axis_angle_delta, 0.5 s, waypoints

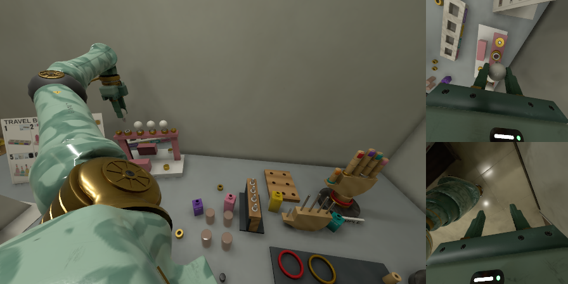R 331 -377 144, -1 0 -100, 51 -86 0, 54. L 117 805 299, -1 -2 -100, 46 89 -2, 34. Base. Head 58 34. Camera 124 76 564, 44 70 -56, 85 -53 0

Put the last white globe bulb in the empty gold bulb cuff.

right position: 0.0 0.0 0.0
left position: 0.0 -0.1 -3.3; rotation: 0.06 -0.01 1.00 8.9; gripper: 2.4
base: 0.0 0.0 0.0
head: -0.2 0.0
